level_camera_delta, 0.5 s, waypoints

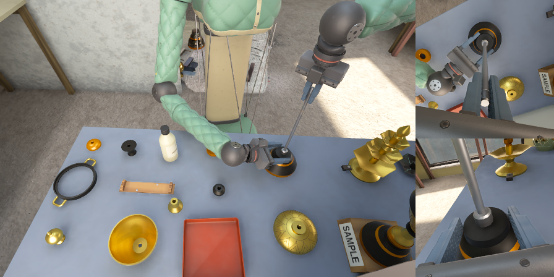R 285 716 502, 94 25 21, 22 0 -98, 63. L 290 441 503, 0 100 -1, 76 0 -65, 10. Base. Camera 792, 0 78 62, 100 0 0

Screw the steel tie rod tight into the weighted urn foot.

R500501500500500501490 L500500500500535500490 B500500500
